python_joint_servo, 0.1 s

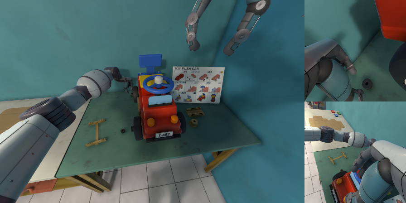R joints 107 55 -27 125 114 -100 35, 450 -184 1362, -19 16 -97, 69 72 -2, 53, tips 21 21 153, 34 95 155, 9 94 154. L joints 98 18 -70 45 77 -51 -7, 1013 81 872, -3 -6 -100, -86 50 -1, 25, tips 21 -26 153, 22 -89 155, 8 -54 93. Torso joints 451. Base. Head -9 41. Camera 213 -12 1415, 74 -11 -66, -15 -99 0
right.servo_j([1.861, 0.968, -0.465, 2.174, 1.996, -1.740, 0.613])
right.gripper.move(0.053)
right.move_thumb(0.021, 0.021, 0.153)
right.move_index(0.034, 0.095, 0.155)
right.move_middle(0.009, 0.094, 0.154)
left.servo_j([1.715, 0.309, -1.227, 0.784, 1.337, -0.886, -0.130])
left.gripper.move(0.025)
left.move_thumb(0.021, -0.026, 0.153)
left.move_index(0.022, -0.089, 0.155)
left.move_middle(0.008, -0.054, 0.093)
torso.move(0.451)
base.move(0.000, 0.000, 0.000)
head.move(-0.149, 0.722)

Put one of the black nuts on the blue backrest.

left.servo_j([1.693, 0.285, -1.226, 0.757, 1.327, -0.868, -0.135])
head.move(-0.152, 0.720)
